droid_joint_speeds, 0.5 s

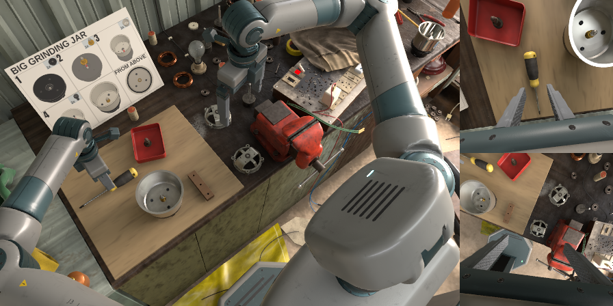R joints 97 44 -77 120 -77 102 -112, 502 -202 320, 0 0 -100, 17 -99 0, 128. L joints 86 29 -98 82 -93 79 -42, 690 169 100, 1 0 -100, -99 10 -1, 49. Torso joints 698. Base. Camera 109 201 1080, 35 -33 -88, -68 -73 0

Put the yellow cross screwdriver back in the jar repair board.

[0.00, 0.00, 0.00, 0.00, 0.00, 0.00, 0.00, 0.00, 0.27, 0.31, 0.09, 0.42, 0.18, 0.24, 0.09, 0.37, -0.001, 0.000, 0.000, 0.000]
